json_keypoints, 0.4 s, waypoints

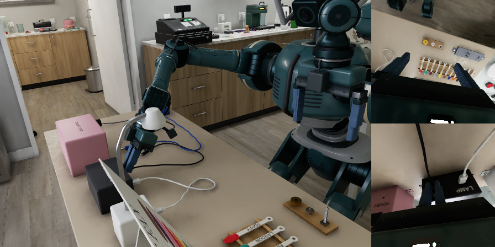R 626 -149 50, 50 -3 -86, 5 100 0, 9. L 340 241 231, 0 0 -100, 0 100 0, 110. Base. Camera 859 565 484, -48 -79 -39, -84 54 -6
{"right": {"points": [565.7, -146.2, 153.4, 625.4, -164.1, 49.7, 627.0, -134.8, 49.8]}, "left": {"points": [340.4, 240.8, 351.3, 340.2, 305.7, 231.3, 340.3, 175.7, 231.4]}, "base": [0.0, 0.0, 0.000]}

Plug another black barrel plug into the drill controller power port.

{"right": {"points": [564.4, -145.1, 153.6, 623.1, -173.4, 49.7, 625.9, -123.4, 49.8]}, "left": {"points": [340.1, 240.8, 351.5, 340.0, 305.7, 231.4, 340.1, 175.7, 231.5]}, "base": [-0.4, -0.1, 0.000]}
